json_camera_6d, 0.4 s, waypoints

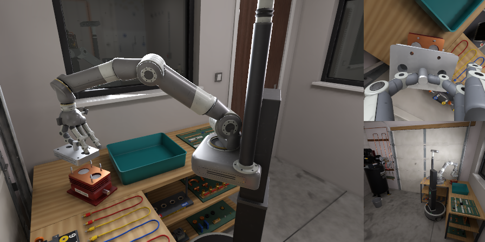R -500 111 984, 1 94 35, 93 12 -35, 16, tips 0 -24 158, 30 108 170, 0 15 162, -30 94 176. Base. Camera 753, 0 -94 -35
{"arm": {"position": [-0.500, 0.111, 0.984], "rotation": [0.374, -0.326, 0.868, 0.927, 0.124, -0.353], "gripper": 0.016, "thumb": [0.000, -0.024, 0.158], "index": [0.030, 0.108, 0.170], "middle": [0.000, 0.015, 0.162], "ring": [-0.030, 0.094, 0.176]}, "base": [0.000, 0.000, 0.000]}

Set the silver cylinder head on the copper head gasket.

{"arm": {"position": [-0.479, 0.168, 1.044], "rotation": [0.351, -0.340, 0.873, 0.936, 0.088, -0.342], "gripper": 0.001, "thumb": [0.000, -0.002, 0.144], "index": [0.030, 0.108, 0.170], "middle": [0.000, -0.021, 0.132], "ring": [-0.030, 0.094, 0.176]}, "base": [0.000, 0.000, 0.000]}
